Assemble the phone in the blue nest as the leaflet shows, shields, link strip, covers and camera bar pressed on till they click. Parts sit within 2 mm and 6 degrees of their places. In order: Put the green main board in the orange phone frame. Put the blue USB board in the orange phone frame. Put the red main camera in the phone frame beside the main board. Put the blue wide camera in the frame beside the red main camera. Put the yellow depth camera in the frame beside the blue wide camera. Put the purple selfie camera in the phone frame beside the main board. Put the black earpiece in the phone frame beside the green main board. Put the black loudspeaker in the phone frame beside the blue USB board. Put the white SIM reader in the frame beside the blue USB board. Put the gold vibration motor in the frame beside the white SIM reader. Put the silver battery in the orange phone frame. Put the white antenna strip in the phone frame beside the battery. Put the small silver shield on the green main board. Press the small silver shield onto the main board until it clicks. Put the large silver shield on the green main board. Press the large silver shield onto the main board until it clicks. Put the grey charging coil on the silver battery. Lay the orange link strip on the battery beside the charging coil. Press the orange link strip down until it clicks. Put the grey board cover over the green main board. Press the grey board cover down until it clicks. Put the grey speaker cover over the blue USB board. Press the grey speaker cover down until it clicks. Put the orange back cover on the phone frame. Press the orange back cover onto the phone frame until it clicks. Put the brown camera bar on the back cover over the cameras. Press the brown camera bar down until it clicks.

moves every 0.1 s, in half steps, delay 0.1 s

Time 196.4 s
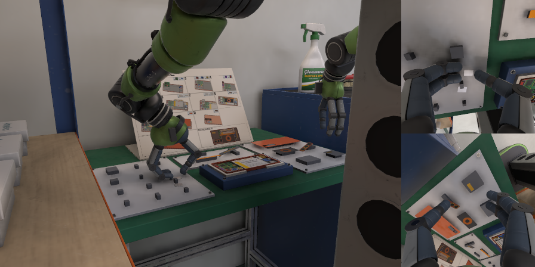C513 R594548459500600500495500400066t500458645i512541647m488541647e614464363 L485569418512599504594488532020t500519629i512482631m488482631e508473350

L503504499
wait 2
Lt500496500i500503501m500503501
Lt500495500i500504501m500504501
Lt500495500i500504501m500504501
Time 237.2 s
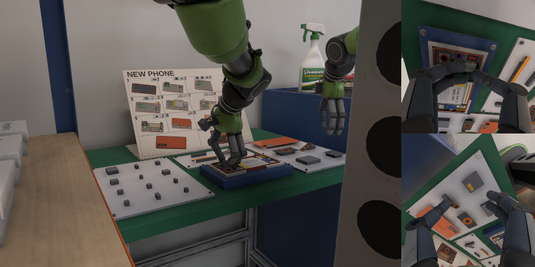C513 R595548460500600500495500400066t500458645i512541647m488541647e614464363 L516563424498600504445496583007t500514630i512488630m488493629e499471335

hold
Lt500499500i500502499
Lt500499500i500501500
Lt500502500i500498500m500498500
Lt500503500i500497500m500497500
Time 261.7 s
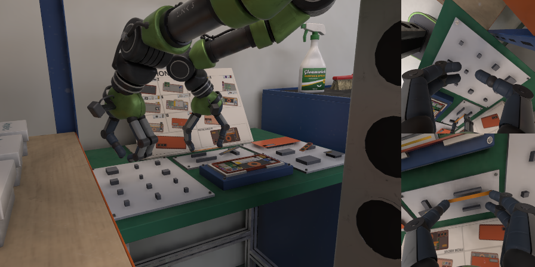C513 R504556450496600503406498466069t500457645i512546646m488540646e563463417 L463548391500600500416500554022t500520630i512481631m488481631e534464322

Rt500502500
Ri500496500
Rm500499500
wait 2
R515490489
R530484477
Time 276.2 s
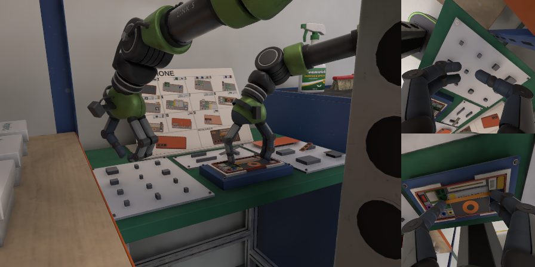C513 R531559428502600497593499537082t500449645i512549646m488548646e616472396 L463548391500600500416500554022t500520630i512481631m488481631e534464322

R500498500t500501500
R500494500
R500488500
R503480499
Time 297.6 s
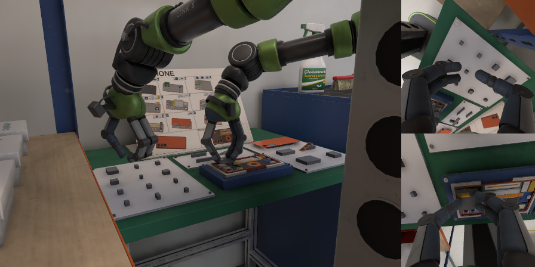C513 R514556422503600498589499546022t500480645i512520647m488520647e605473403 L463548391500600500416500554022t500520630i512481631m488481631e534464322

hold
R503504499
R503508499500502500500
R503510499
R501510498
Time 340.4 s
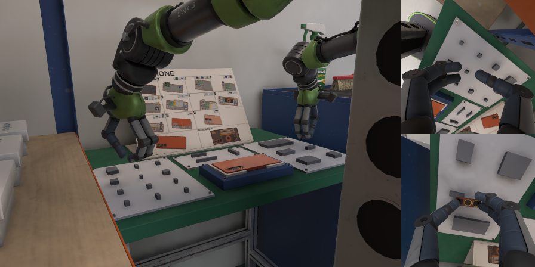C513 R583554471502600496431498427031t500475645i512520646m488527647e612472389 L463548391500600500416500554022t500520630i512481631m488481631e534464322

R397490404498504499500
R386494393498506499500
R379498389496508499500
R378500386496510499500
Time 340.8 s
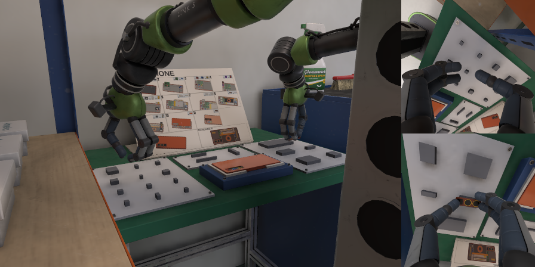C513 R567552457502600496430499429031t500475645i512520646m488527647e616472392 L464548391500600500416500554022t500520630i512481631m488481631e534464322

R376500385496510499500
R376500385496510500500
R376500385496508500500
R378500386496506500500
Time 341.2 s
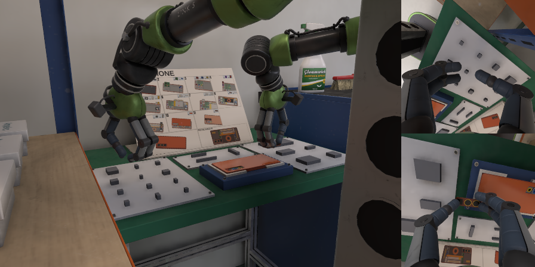C513 R547552439503600495426499432031t500475645i512520646m488527647e611473401 L463548391500600500416500554022t500520630i512481631m488481631e534464322

R388502394
R400504407
R423508426
R443510447
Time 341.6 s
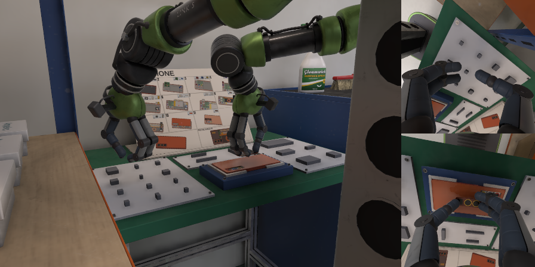C513 R528553421503600495425499434031t500475645i512520646m488527647e596473404 L463548391500600500416500554022t500520630i512481631m488481631e534464322

R466512466
R483514483
R496512494
R501510498
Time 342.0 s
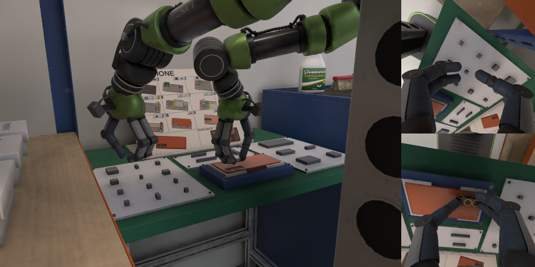C513 R521555414503600494425498434031t500475645i512520646m488527647e588472404 L463548391500600500416500554022t500520630i512481631m488481631e534464322

hold
hold
hold
hold
hold
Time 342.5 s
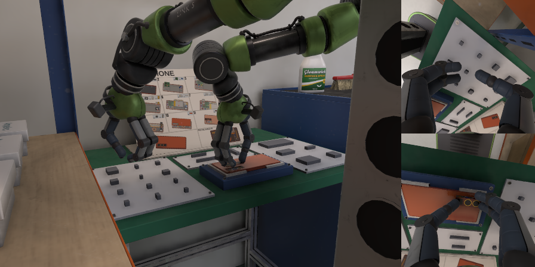C513 R521556414503600493425498434031t500475645i512520646m488527647e587472404 L463548391500600500416500554022t500520630i512481631m488481631e534464322

hold
R504500501
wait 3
R503502499500502500500
R504506500
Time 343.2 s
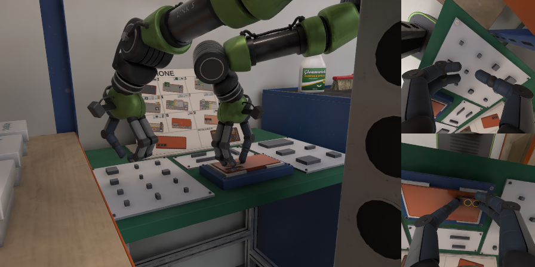C513 R521556414503600493425498434031t500475645i512520646m488527647e588472404 L463548391500600500416500554022t500520630i512481631m488481631e534464322

R504510500
R503510499
R503508499
R500506500
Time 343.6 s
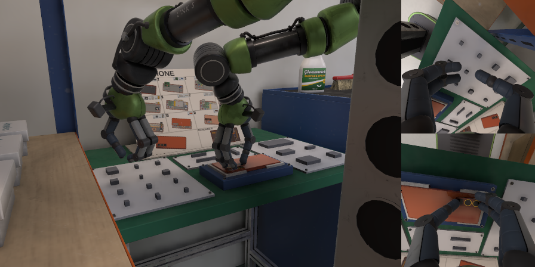C513 R521557414503600493424498435031t500475645i512520646m488527647e587472404 L463548391500600500416500554022t500520630i512481631m488481631e534464322

hold
hold
hold
hold
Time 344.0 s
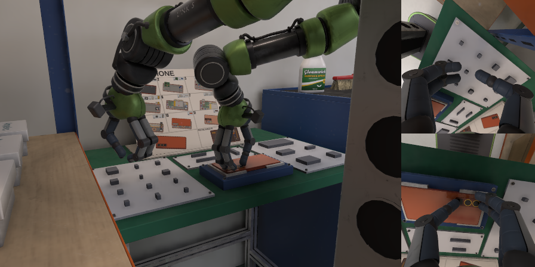C513 R521558414503600493424498435031t500475645i512520646m488527647e587472404 L463548391500600500416500554022t500520630i512481631m488481631e534464322

Rt500502499i500502500m500496499
Rt500499500i500505500m500499499
Rt500496501i500507501m500501500
hold
Rt500496500m500501500
R503498499t500497500
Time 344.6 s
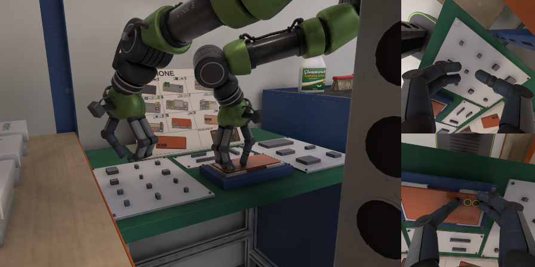C513 R521558414503600493424498435036t500473646i512526647m488527647e587472404 L463548391500600500416500554022t500520630i512481631m488481631e534464322

R503496499
R503490499
R503484499t500501500
R503476499
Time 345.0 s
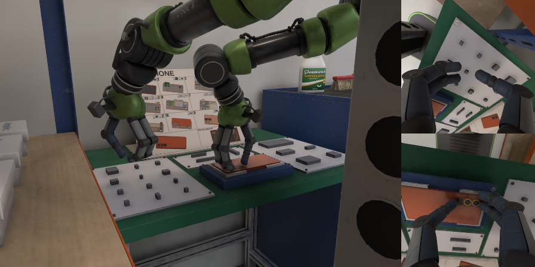C513 R521558414503600493424498435040t500471645i512527647m488527647e587472404 L463548391500600500416500554022t500520630i512481631m488481631e534464322

R502474501
R502474501
R502480501
hold
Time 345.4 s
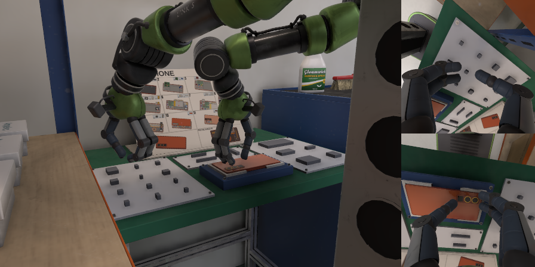C513 R521554414503600493424498435039t500472645i512527647m488527647e589472404 L463548391500600500416500554022t500520630i512481631m488481631e534464322

R501494498
hold
hold
hold
R493504495500500506500
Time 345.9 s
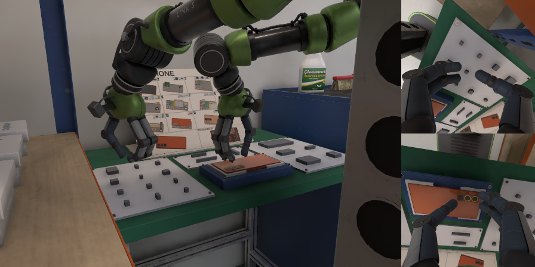C513 R521552414503600493424498435039t500472645i512527647m488527647e589472404 L463548391500600500416500554022t500520630i512481631m488481631e534464322

R485508490498500512500
R482510487498500516500
R482508487497500518500
R482508487496500516500
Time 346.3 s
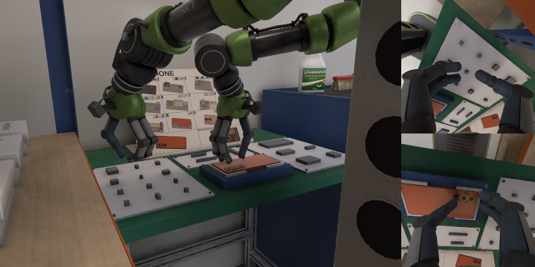C513 R519553413498600493424494435039t500472645i512527647m488527647e590472404 L463548391500600500416500554022t500520630i512481631m488481631e534464322

R482510487497502514500
R486514491
R494516493
R497516497
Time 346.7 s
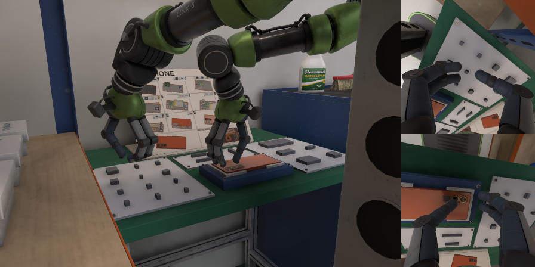C513 R516555411490599491425487436039t500472645i512527647m488527647e591472403 L463548391500600500416500554022t500520630i512481631m488481631e534464322

R500512500
R500508500
hold
hold
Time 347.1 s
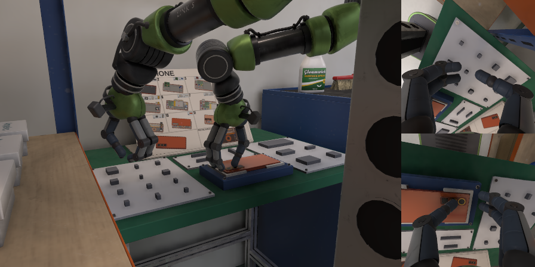C513 R515557411490599491424487436038t500472645i512527647m488527647e590472403 L463548391500600500416500554022t500520630i512481631m488481631e534464322

R501504498
Rt500499501
hold
R503510499t500499501
R503516499499502502500
R503522499
R503526499t500498501
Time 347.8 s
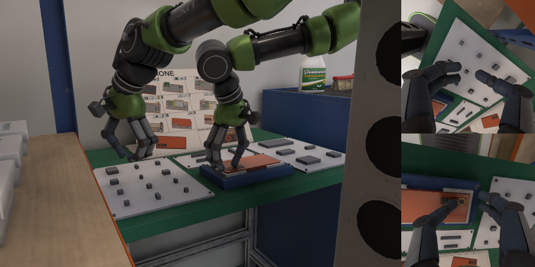C513 R515557411490599492424487436038t500472645i512527647m488527647e589472403 L463548391500600500416500554022t500520630i512481631m488481631e534464322

R501524498
Rt500497502
R501514498t500496502
R501504498
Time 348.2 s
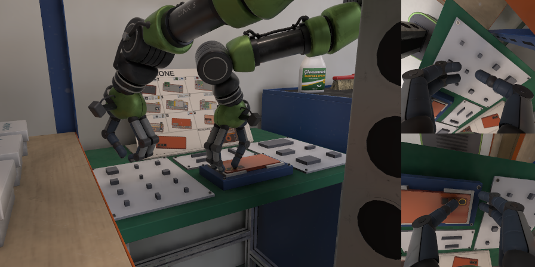C513 R515558411490599493424488437037t500473644i512527647m488527647e588472403 L464548391500600500416500554022t500520630i512481631m488481631e534464323

R501494498t500496503
R501486498t500496503
R503478499
R504470500t500499500
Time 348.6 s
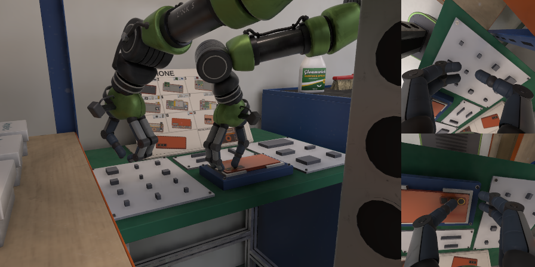C513 R515557410490599492424487437040t500470647i512527647m488527647e589472403 L463548391500600500416500554022t500520630i512481631m488481631e534464322

R503470499t500502499
R503476499t500502498
R502484501t500502499
hold
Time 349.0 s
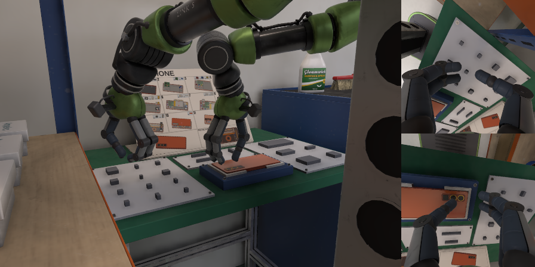C513 R515553410489599491424486437040t500471646i512527647m488527647e591473403 L463548391500600500416500554022t500520630i512481631m488481631e534464322

hold
hold
R518490509t500496500i500504500m500504500
R538482523500498500500t500488500i500512500m500512500
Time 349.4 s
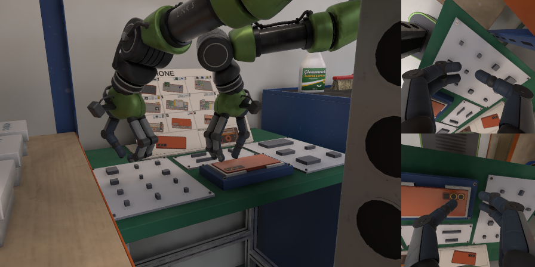C513 R515551411489599491424486437039t500471646i512527647m488527647e592473403 L463548391500600500416500554022t500520630i512481631m488481631e534464322

R568480540500494500500t500483500i500517500m500516500
R592482556503486499500t500487500
R613488568505474498500m500508500
R625492577509462499500
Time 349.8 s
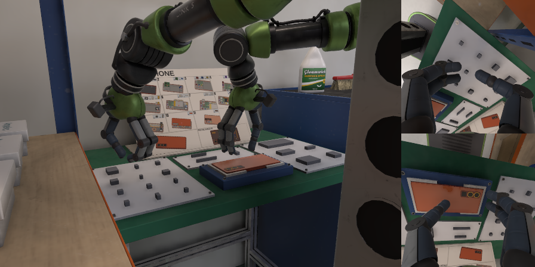C513 R526548417490599491427486433069t500456646i512543647m488542647e601473403 L463548391500600500416500554022t500520630i512481631m488481631e534464322

R631496579510450497500
R632498581512442496500
R632498581513436494500
R632500581513434494500
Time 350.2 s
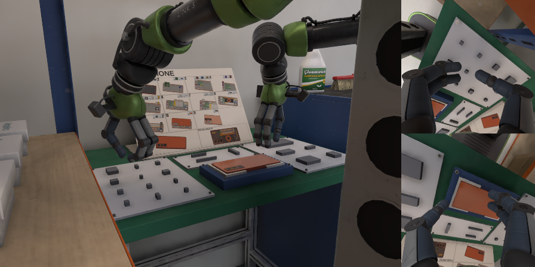C513 R545548429493599493444490418072t500455646i512544647m488544647e621472399 L463548391500600500416500554022t500520630i512481631m488481631e534464322

R632500581513436494500
R633500580511440493500
R627500577510450495500
R622500573508462496500
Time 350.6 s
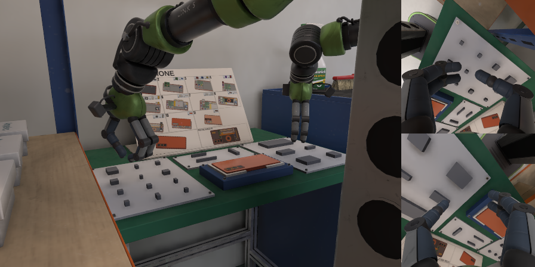C513 R569548444498600496481496402072t500455646i512544647m488544647e634467385 L464548391500600500416500554022t500520630i512481631m488481631e534464322

R613498570508474496500
R603500566
R585500558
R567500544
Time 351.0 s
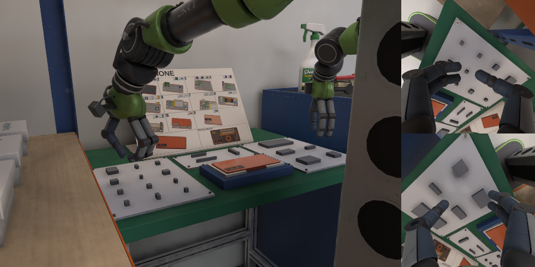C513 R585548454500600498495498400072t500455646i512544647m488544647e625463367 L464548391500600500416500554022t500520630i512481631m488481631e534464322

R543500529
R524500515
hold
hold
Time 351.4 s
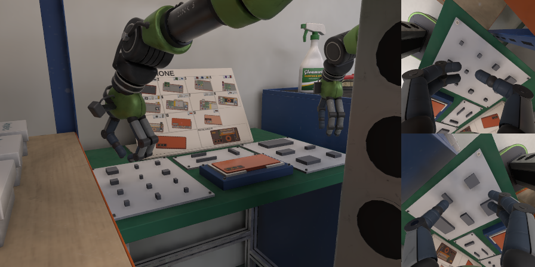C513 R594548460500600500496500400072t500455646i512544647m488544647e615464364 L463548391500600500416500554022t500520630i512481631m488481631e534464322

hold
hold
hold
hold
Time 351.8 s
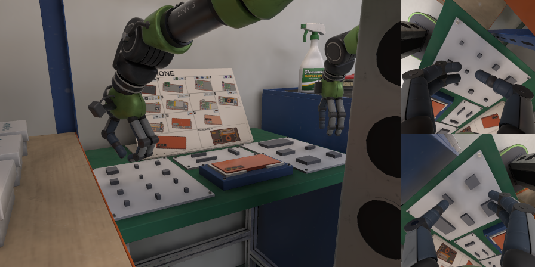C513 R594548460500600500495500400072t500455646i512544647m488544647e614464364 L464548391500600500416500554022t500520630i512481631m488481631e534464322

hold
hold
hold
hold
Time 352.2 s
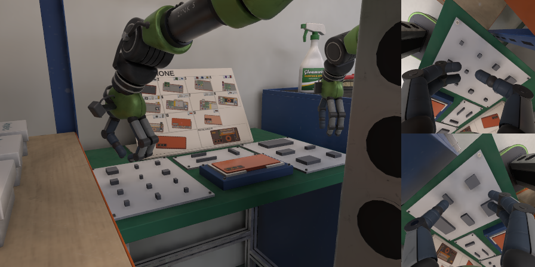C513 R594548460500600500495500400072t500455646i512544647m488544647e614464364 L464548391500600500416500554022t500520630i512481631m488481631e534464322

done
